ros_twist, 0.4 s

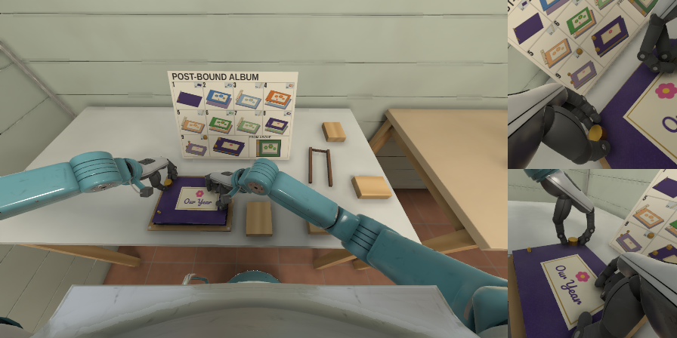R 378 133 865, -29 41 -86, 82 58 0, 29, tips 16 17 107, 16 77 107, 7 44 74. L 429 284 883, -1 0 -100, -98 20 2, 29, tips 15 -24 124, 23 -69 125, 6 -68 125. Base. Head 0 54. Camera 137 0 1362, 58 0 -81, 0 -100 0

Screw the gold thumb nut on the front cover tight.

right_twist: {linear: {x: 0.000, y: 0.000, z: 0.000}, angular: {x: 0.00, y: 0.00, z: 0.00}}
right_gripper: {position: 0.029}
right_thumb: {thumb_x: 0.000, thumb_y: 0.000, thumb_z: 0.000}
right_index: {index_x: 0.000, index_y: 0.000, index_z: 0.000}
right_middle: {middle_x: 0.000, middle_y: 0.000, middle_z: 0.000}
left_twist: {linear: {x: 0.001, y: 0.001, z: 0.002}, angular: {x: 0.00, y: -0.02, z: 1.29}}
left_gripper: {position: 0.029}
left_thumb: {thumb_x: 0.000, thumb_y: 0.000, thumb_z: 0.000}
left_index: {index_x: 0.000, index_y: 0.000, index_z: 0.000}
left_middle: {middle_x: 0.000, middle_y: 0.000, middle_z: 0.000}
cmd_vel: {linear: {x: 0.000, y: 0.000}, angular: {z: 0.000}}
head: {pan: 0.00, tilt: 0.00}
